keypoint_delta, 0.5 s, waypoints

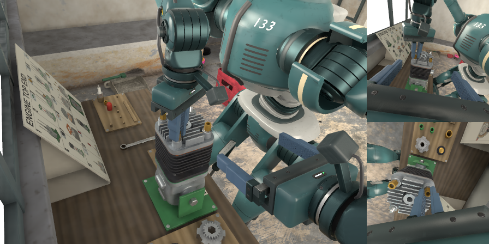R 12 369 421, -1 100 -1, -58 -1 -82, 12. L 131 293 298, -44 26 86, 89 0 46, 110. Base. Camera 1366, 4 63 78, 100 -6 0

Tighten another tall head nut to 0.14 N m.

R500500500510500511490500489 L500500500499500500499500500 B500500500
